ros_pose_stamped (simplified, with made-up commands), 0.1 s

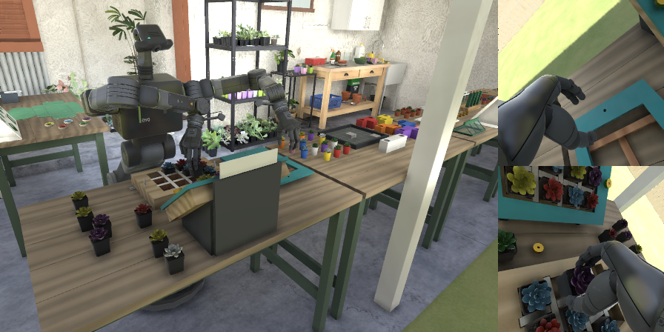R 412 29 113, 0 0 -100, 71 -71 0, 50, tips 15 13 124, 24 78 125, 6 79 126, -10 43 56, -22 42 51. L 550 379 163, 0 0 -100, -100 0 0, 57, tips 15 -11 124, 23 -83 125, 6 -82 125, -10 -40 66, -21 -39 60. Base. Camera 1442 -512 627, -72 56 -41, 61 80 3
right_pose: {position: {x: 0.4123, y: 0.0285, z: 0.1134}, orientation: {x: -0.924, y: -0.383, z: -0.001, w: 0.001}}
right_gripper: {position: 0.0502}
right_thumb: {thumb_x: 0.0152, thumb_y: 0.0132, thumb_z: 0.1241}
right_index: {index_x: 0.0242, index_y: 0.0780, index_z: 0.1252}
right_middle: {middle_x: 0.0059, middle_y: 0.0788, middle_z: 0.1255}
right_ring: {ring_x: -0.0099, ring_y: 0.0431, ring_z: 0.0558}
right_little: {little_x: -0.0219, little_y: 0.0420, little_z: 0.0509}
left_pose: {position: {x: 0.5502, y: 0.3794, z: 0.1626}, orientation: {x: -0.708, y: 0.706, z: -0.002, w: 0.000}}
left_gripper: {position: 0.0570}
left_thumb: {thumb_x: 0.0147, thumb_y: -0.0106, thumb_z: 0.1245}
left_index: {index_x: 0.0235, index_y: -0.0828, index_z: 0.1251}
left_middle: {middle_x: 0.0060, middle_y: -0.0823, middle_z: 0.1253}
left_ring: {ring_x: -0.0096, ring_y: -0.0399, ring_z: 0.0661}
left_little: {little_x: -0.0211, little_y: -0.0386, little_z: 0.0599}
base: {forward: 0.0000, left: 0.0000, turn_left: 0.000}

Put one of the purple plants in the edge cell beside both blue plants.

right_pose: {position: {x: 0.4125, y: 0.0283, z: 0.1004}, orientation: {x: -0.924, y: -0.383, z: 0.000, w: 0.001}}
right_gripper: {position: 0.0354}
right_thumb: {thumb_x: 0.0170, thumb_y: 0.0252, thumb_z: 0.1231}
right_index: {index_x: 0.0225, index_y: 0.0720, index_z: 0.1242}
right_middle: {middle_x: 0.0060, middle_y: 0.0719, middle_z: 0.1236}
right_ring: {ring_x: -0.0101, ring_y: 0.0434, ring_z: 0.0557}
right_little: {little_x: -0.0215, little_y: 0.0420, little_z: 0.0508}
left_thumb: {thumb_x: 0.0147, thumb_y: -0.0109, thumb_z: 0.1245}
left_index: {index_x: 0.0234, index_y: -0.0829, index_z: 0.1251}
left_middle: {middle_x: 0.0060, middle_y: -0.0825, middle_z: 0.1253}
left_ring: {ring_x: -0.0097, ring_y: -0.0400, ring_z: 0.0655}
left_little: {little_x: -0.0209, little_y: -0.0386, little_z: 0.0599}
base: {forward: 0.0001, left: -0.0002, turn_left: 0.000}
